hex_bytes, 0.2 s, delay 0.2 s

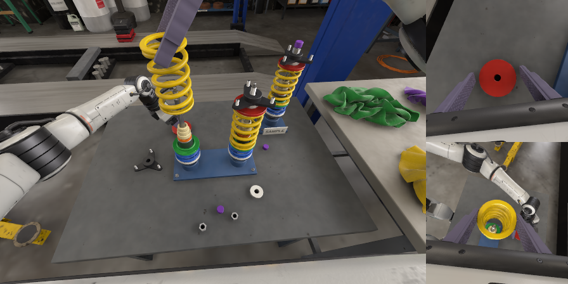R -90 137 325, -57 82 -11, -19 0 98, 80. L -133 538 509, 36 90 23, 55 0 -83, 100. Base. Head -3 52. Camera 1284, 0 79 61, 100 0 0

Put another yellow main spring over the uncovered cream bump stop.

6CE7FC9A980080080071F800800800800800800389800800800800800
